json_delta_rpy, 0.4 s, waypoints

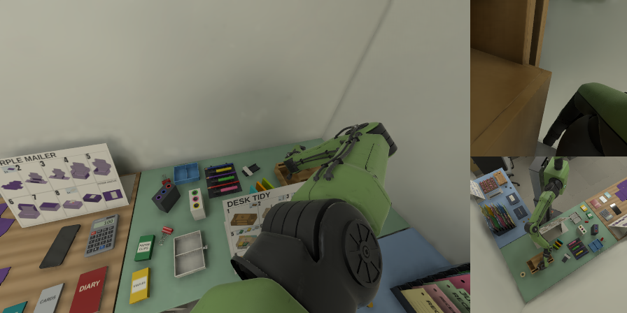R 201 -753 101, -50 -77 -40, 85 -52 -8, 12, tips 15 27 124, 15 64 127, 6 44 68, -10 42 60. Base. Head -49 46. Camera 103 -61 698, 46 -52 -72, -75 -66 0

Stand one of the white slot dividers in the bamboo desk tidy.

{"arm": {"position": {"x": -0.2, "y": -0.2, "z": 0.6}, "rotation": {"roll": -0.2, "pitch": -0.7, "yaw": 0.0}, "grip": 0.21, "thumb": {"thumb_x": 0.5, "thumb_y": -5.8, "thumb_z": 0.0}, "index": {"index_x": 0.2, "index_y": 6.7, "index_z": -0.6}, "middle": {"middle_x": -0.1, "middle_y": 0.1, "middle_z": 0.2}, "ring": {"ring_x": 0.0, "ring_y": 0.0, "ring_z": 0.1}}, "base": {"forward": 0.1, "left": 0.0, "turn_left": 0.0}}
